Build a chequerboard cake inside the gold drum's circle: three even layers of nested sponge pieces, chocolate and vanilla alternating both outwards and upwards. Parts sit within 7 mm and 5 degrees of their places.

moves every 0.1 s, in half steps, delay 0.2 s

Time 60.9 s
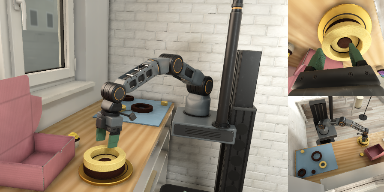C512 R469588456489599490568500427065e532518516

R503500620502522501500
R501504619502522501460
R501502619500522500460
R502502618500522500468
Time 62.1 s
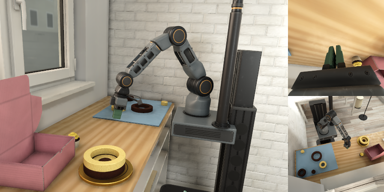C512 R471589533482598498523502403005e540484554

R500502618502522501500
R500502618501522503500
R501502616501524503500
R501500616502524501500
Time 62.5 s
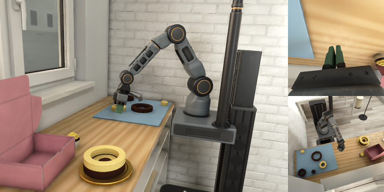C512 R471589558480598501507503400005e541482563

R500502618502522501500
R500502618501522503500
R498502617501522503500
R498502617502522501500
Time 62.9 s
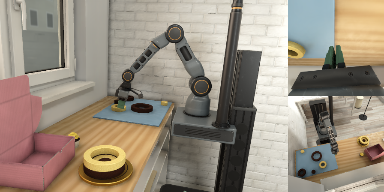C512 R472590583479598504491502400005e542482573

R498502617500522500500
R500502618500524500500
R499502620501524503500
R500504618501522503500
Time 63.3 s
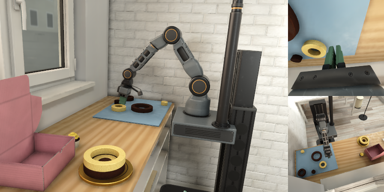C512 R472590608480598507474502403005e540485583

R498504617502522501500
R498502617502522501500
R498502617502522501500
R500502618501522503500
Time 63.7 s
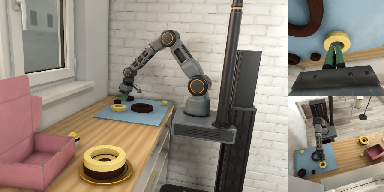C512 R472591633480597511459502409005e539489594

R500504618501524503500
R500504618502524501500
R500504618502522501500
R498502617502522501500
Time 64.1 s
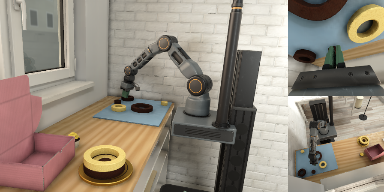C512 R473591658481597514444501417005e537498605

R500504618501522503500
R500506618501522503500
R499510615502522501500
R496514609502522501500
